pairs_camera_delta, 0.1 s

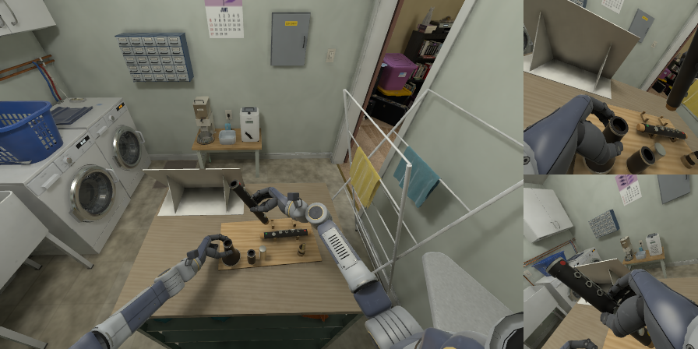R -30 106 737, -89 35 29, -8 -74 67, 22, tips 15 28 124, 19 65 126, 4 64 125, -13 63 121, -28 59 109. L -131 275 798, 82 19 54, 32 63 -71, 30, tips 15 -22 125, 24 -65 125, 6 -68 125, -10 -42 57, -22 -41 51. Base. Head -5 42. Camera 835, 0 -74 -67

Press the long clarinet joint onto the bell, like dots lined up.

R: position x=+0 y=+0 z=+0 grip=-16 thumb thumb_x=+2 thumb_y=+49 thumb_z=-28 index index_x=+0 index_y=-32 index_z=-15 middle middle_x=+1 middle_y=-16 middle_z=-7 ring ring_x=+1 ring_y=-7 ring_z=-3 little little_x=+1 little_y=-3 little_z=-1 | L: position x=+0 y=-1 z=-1 rotation rx=-0.1 ry=+6.3 rz=+5.0 grip=-15 thumb thumb_x=+2 thumb_y=-27 thumb_z=-8 index index_x=-2 index_y=+12 index_z=-4 middle middle_x=+0 middle_y=+13 middle_z=-5 ring ring_x=+0 ring_y=+0 ring_z=+0 little little_x=+0 little_y=+0 little_z=+0 | base forward=+0 left=+0 turn_left=+0.0
